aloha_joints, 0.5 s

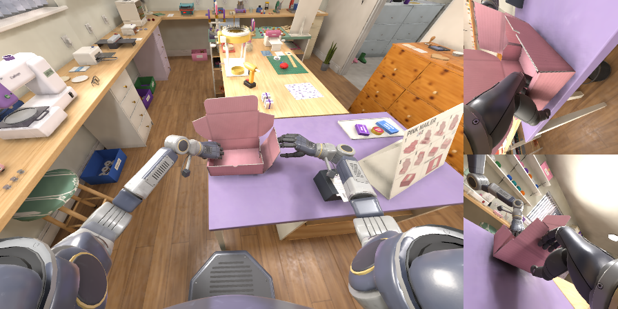R joints 56 46 -59 51 128 -87 -104, 534 -225 907, 28 74 -61, 11 60 79, 48, tips 15 16 124, 21 79 125, 4 78 125, -12 78 121, -27 81 109. L joints 35 44 -68 78 60 -56 -77, 580 79 823, 52 5 -85, 1 100 6, 35, tips 16 -20 124, 21 -70 124, 4 -69 125, -13 -69 122, -28 -71 109. Torso joints 571. Base. Head -2 51. Camera 109 -3 1426, 62 -2 -78, -3 -100 0
[0.618, 0.763, -1.180, 1.358, 1.048, -0.983, -1.352, 0.37, 0.016, -0.020, 0.124, 0.021, -0.070, 0.124, 0.004, -0.069, 0.125, -0.013, -0.069, 0.122, -0.028, -0.071, 0.109, 0.976, 0.801, -1.026, 0.891, 2.240, -1.514, -1.809, 0.50, 0.015, 0.016, 0.124, 0.021, 0.079, 0.125, 0.004, 0.078, 0.125, -0.012, 0.078, 0.121, -0.027, 0.081, 0.109, 0.571, 0.000, 0.000, 0.000, -0.027, 0.896]

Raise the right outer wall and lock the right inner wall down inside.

[0.564, 0.812, -1.166, 1.303, 1.077, -1.057, -1.293, 0.63, 0.015, -0.011, 0.124, 0.021, -0.094, 0.124, 0.004, -0.082, 0.125, -0.013, -0.083, 0.122, -0.028, -0.085, 0.109, 0.974, 0.802, -1.026, 0.888, 2.240, -1.513, -1.810, 0.51, 0.015, 0.016, 0.124, 0.021, 0.080, 0.126, 0.004, 0.079, 0.125, -0.012, 0.079, 0.121, -0.027, 0.080, 0.109, 0.571, 0.000, 0.000, 0.000, -0.028, 0.896]
